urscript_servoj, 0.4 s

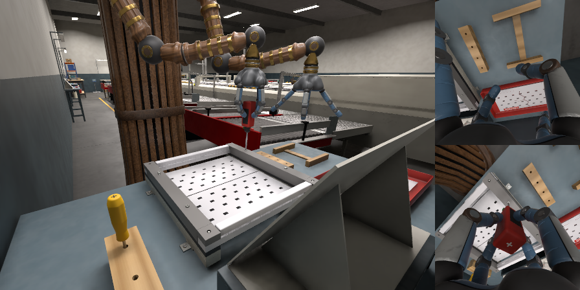R joints -77 23 31 81 -11 -102 41, 426 253 260, -4 -2 -100, 100 7 -4, 35, tips 0 -26 178, 30 -1 179, 5 29 178, -25 3 177. L joints 30 8 3 95 0 -103 -93, 517 520 237, 0 0 -100, -50 86 0, 54, tips 0 37 178, 143 0 160, 0 -36 179, -140 0 163. Torso joints 731. Base. Camera 1067 -336 420, -78 53 -33, 56 83 0
servoj([-1.3374, 0.3992, 0.5458, 1.4094, -0.1912, -1.7882, 0.7229]) # right
rq_move(209) # right
set_thumb([0.000, -0.026, 0.178]) # right
set_index([0.030, -0.001, 0.179]) # right
set_middle([0.005, 0.029, 0.178]) # right
set_ring([-0.025, 0.003, 0.177]) # right
servoj([0.5233, 0.1381, 0.0510, 1.6569, -0.0029, -1.7928, -1.6170]) # left
rq_move(185) # left
set_thumb([0.000, 0.037, 0.178]) # left
set_index([0.143, 0.000, 0.160]) # left
set_middle([0.000, -0.036, 0.179]) # left
set_ring([-0.140, 0.000, 0.163]) # left
set_torso([0.731])
set_base([0.000, 0.000, 0.0000])

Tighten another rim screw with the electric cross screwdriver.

servoj([-1.3139, 0.3892, 0.4994, 1.4254, -0.1820, -1.8087, 0.5543]) # right
rq_move(229) # right
set_thumb([0.002, -0.004, 0.165]) # right
set_index([-0.007, 0.011, 0.155]) # right
set_middle([-0.011, -0.005, 0.157]) # right
set_ring([0.003, -0.010, 0.160]) # right
servoj([0.5225, 0.1353, 0.0504, 1.6613, -0.0031, -1.7934, -1.6159]) # left
set_index([0.148, 0.000, 0.156]) # left
set_middle([0.000, -0.037, 0.179]) # left
set_ring([-0.146, 0.000, 0.157]) # left
set_base([0.000, 0.000, -0.0003])
